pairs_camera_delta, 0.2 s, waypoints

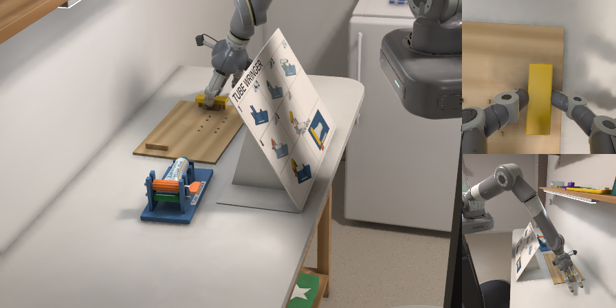R -50 -158 2107, -35 75 56, 32 -47 82, 23, tips 0 -24 175, 30 112 167, 0 23 177, -30 110 168. Base. Camera 911, -5 -88 -48

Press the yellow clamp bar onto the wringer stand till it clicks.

position x=-1 y=-8 z=-5 grip=-15 thumb thumb_x=+0 thumb_y=+22 thumb_z=-10 index index_x=+0 index_y=-7 index_z=+4 middle middle_x=+0 middle_y=-34 middle_z=-16 ring ring_x=+0 ring_y=-7 ring_z=+5
